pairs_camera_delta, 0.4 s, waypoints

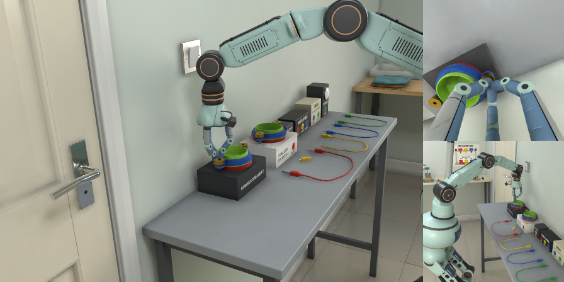R 12 37 1223, 5 94 33, -100 6 -2, 0, tips 0 -11 147, 6 0 138, -6 1 138. Base. Camera 566, -5 -94 -33

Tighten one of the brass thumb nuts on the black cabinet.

position x=+7 y=-2 z=+5 rotation rx=-0.4 ry=-6.1 rz=-2.1 thumb thumb_x=+0 thumb_y=+3 thumb_z=-1 index index_x=-9 index_y=-2 index_z=-5 middle middle_x=+9 middle_y=-2 middle_z=-5 | base forward=+0 left=+0 turn_left=+0.0
